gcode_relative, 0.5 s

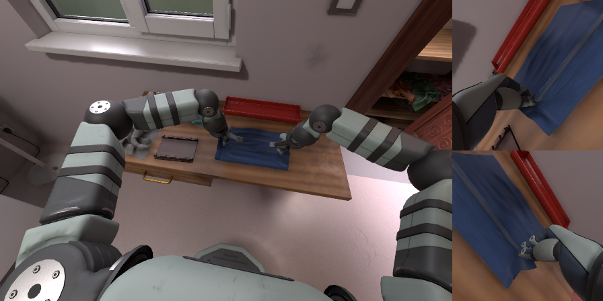R 542 -133 843, -19 -1 -98, 98 11 -19, 0, tips 13 37 105, 19 44 106, 3 41 106, -10 35 100. L 541 91 848, -18 2 -98, -98 10 18, 0, tips 12 -40 104, 20 -44 106, 2 -41 107, -10 -39 102. Base. Head 10 55. Camera 135 12 1407, 56 10 -83, 17 -98 0

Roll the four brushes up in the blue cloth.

T1 G91 G1 X-3.9 Y0.0 Z2.5 A0.0 B-0.3 C0.0 S0.4
T2 G91 G1 X-4.0 Y0.0 Z2.5 A0.0 B-0.3 C0.0 S0.0
M100 (base) 3.7 0.0 0.0
